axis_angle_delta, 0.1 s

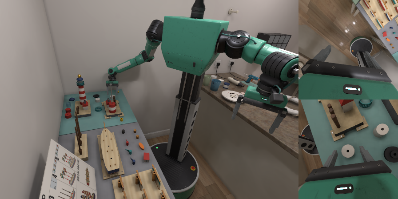R 116 -650 48, 41 36 -84, 66 -75 0, 74. L 443 421 451, 0 0 -100, 0 -100 0, 110. Base. Camera 1039 357 782, -73 -47 -50, -57 82 7

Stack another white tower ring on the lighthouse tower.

right position: 0.2 0.2 -0.6; rotation: -0.20 -0.98 0.00 0.4; gripper: 7.1
left position: 0.0 -0.1 0.0
base: 0.0 0.0 0.0
